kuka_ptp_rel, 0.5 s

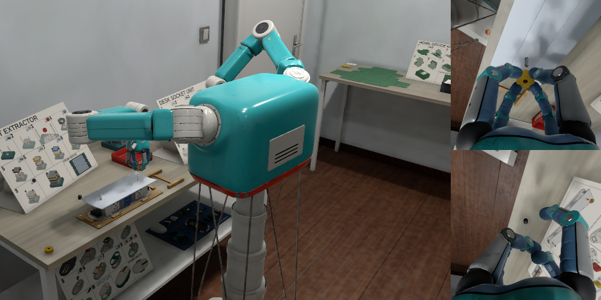R joints 110 56 -123 121 97 -48 95, 376 -222 146, 0 0 -100, 94 -34 0, 0, tips 0 18 98, 33 0 123, 0 19 87, -33 0 123. L joints 71 49 -76 112 -100 82 158, 401 165 118, 0 -1 -100, 16 99 -1, 19, tips 0 15 121, 16 0 122, 0 -17 122, -16 0 122. Torso joints 489. Base. Camera -849 1152 912, 59 -70 -41, -75 -66 4

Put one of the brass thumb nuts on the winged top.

R: PTP_REL {A1 -0.04, A2 0.09, A3 -0.03, A4 -0.01, A5 -0.01, A6 0.03, A7 -0.11}
L: PTP_REL {A1 -1.59, A2 0.96, A3 -0.81, A4 0.92, A5 -2.08, A6 -1.15, A7 0.01}
L: GRIP(3.4)
